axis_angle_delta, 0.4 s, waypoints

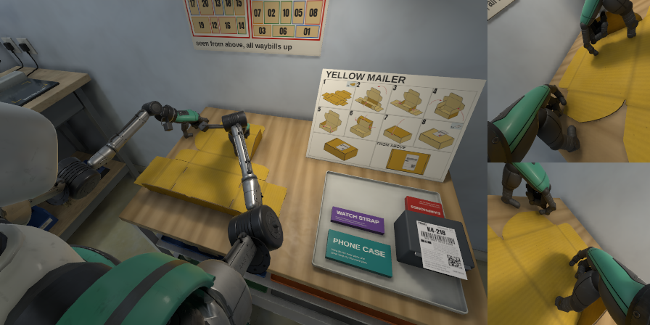R 676 -26 796, -1 1 -100, 93 36 0, 47, tips 14 4 123, 14 89 124, 6 43 74, -10 40 66, -22 39 59. L 717 172 785, 16 -6 -98, -74 65 -16, 28, tips 16 -17 107, 16 -77 108, 6 -43 74, -10 -40 66, -21 -39 60. Base. Camera 102 -327 1392, 61 30 -73, 35 -93 -9

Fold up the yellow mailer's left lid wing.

right position: -0.1 -0.2 -1.9; rotation: -0.45 0.63 0.64 0.6; gripper: 4.7; thumb: -0.4 0.2 -0.1; index: 0.3 0.2 0.0; middle: 0.0 0.0 0.0; ring: 0.0 0.0 0.0; little: 0.0 0.0 0.0
left position: 0.2 0.0 -0.7; rotation: 0.02 1.00 0.01 0.2; gripper: 2.9; thumb: 0.1 0.1 0.0; index: 0.0 0.0 0.0; middle: 0.0 0.0 0.0; ring: 0.0 0.0 0.0; little: 0.0 0.0 0.0
base: 0.0 0.0 0.0
